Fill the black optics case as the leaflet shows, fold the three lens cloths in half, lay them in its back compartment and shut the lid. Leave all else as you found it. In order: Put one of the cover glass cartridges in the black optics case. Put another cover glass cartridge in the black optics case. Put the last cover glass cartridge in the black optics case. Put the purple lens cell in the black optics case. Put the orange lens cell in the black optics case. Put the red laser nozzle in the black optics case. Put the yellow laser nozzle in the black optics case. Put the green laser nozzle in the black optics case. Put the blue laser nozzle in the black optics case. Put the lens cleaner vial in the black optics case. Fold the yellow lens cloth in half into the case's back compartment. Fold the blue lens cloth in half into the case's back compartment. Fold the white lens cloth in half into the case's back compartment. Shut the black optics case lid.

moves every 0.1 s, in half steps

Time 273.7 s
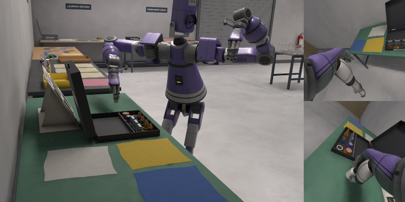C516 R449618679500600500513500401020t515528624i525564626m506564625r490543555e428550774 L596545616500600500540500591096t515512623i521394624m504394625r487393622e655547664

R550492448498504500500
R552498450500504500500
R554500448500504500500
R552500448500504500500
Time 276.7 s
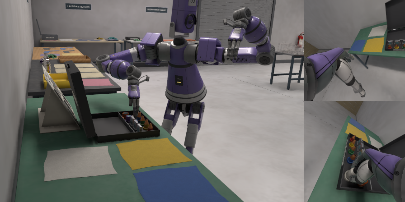C516 R479628650500600500504500400020t514528624i524564626m507564625r490543555e423577728 L596545616500600500540500591096t515512623i521394624m504394625r487393622e655547664

hold
R498500500
R498502500
R500504500
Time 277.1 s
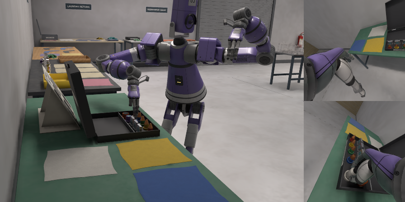C516 R478629650500600500504500400020t514528624i524564626m507564625r490543555e423577728 L596545616500600500540500591096t515512623i521394624m504394625r487393622e655547664

R500508500
R500508500
R500508500
R500508500
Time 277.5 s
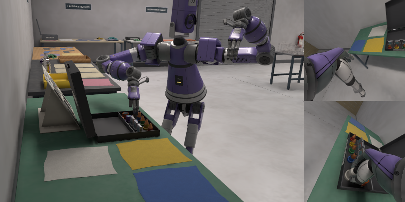C516 R478630650500600500504500400020t514528624i524564626m507564625r490543555e423577728 L596545616500600500540500591096t515512623i521394624m504394625r487393622e655547664

R500508500
R500508500
R500508502
R500500500
